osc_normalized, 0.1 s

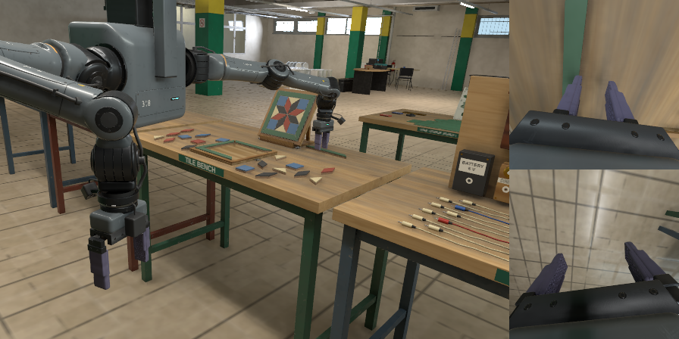R 332 -450 55, 0 0 -100, 0 100 0, 94. L 377 790 36, 0 1 -100, -41 -91 -1, 40. Base. Camera 808 -945 460, -38 87 -30, 91 41 5

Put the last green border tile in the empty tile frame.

[0.000, 0.000, 0.000, 0.000, 0.000, 0.000, -1.00, 0.054, 0.102, -0.001, 0.095, -0.036, 0.000, 0.16, 0.000, 0.000, 0.000]
